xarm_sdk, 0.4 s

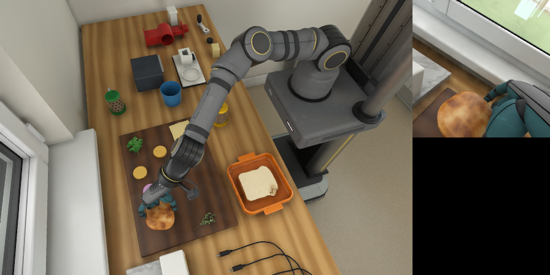R 648 268 84, 1 29 -96, 100 -3 0, 49, tips 12 -3 104, 13 80 102, 5 37 55. Base. Camera 584 506 800, -15 -51 -85, -96 29 0
arm.set_servo_cartesian([648.0, 268.3, 84.2, -179.9, -16.8, 88.0])
arm.set_gripper_position(515)
arm.move_thumb(12.5, -3.0, 103.6)
arm.move_index(12.6, 80.0, 102.2)
arm.move_middle(5.1, 37.0, 54.7)
base.move(0.0, 0.0, 0.0)

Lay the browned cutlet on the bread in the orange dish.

arm.set_servo_cartesian([600.4, 265.2, 85.0, -179.8, -17.0, 85.3])
arm.set_gripper_position(362)
arm.move_thumb(12.6, 5.5, 105.1)
arm.move_index(13.0, 71.8, 102.7)
arm.move_middle(5.0, 37.0, 55.1)
